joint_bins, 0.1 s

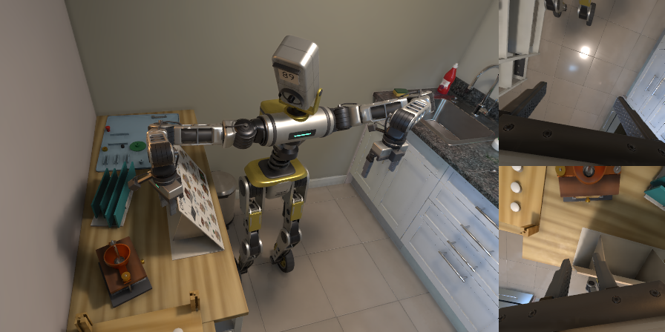R joints 71 100 -46 95 -84 115 65, 278 -547 295, 0 0 -100, -92 -39 0, 35. L joints 131 45 -101 108 -57 98 -117, 365 173 343, 0 0 -100, 0 100 0, 110. Torso joints 480. Base. Camera 950 -605 1047, -68 32 -66, 36 93 8

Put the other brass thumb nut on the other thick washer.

128 128 128 128 128 128 128 82 128 128 128 128 128 128 128 255 128 128 128 124
